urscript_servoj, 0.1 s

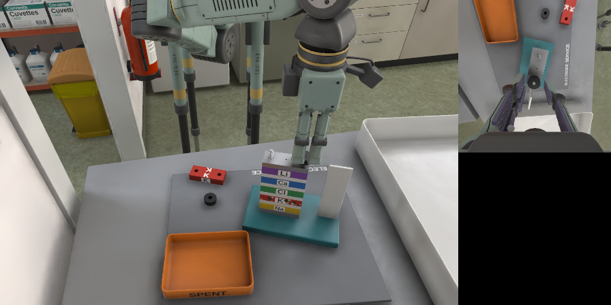R joints 22 121 -83 70 -63 106 -34, 748 178 202, 0 0 -100, -100 3 0, 36. Torso joints 587. Base. Camera 1163 66 559, -74 -2 -67, -1 100 -2
servoj([0.3782, 2.1082, -1.4458, 1.2254, -1.0911, 1.8513, -0.5878])
rq_move(179)
set_torso([0.587])
set_base([0.000, 0.000, 0.0000])

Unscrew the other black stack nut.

servoj([0.3968, 2.0872, -1.4480, 1.2657, -1.0957, 1.8201, -0.4518])
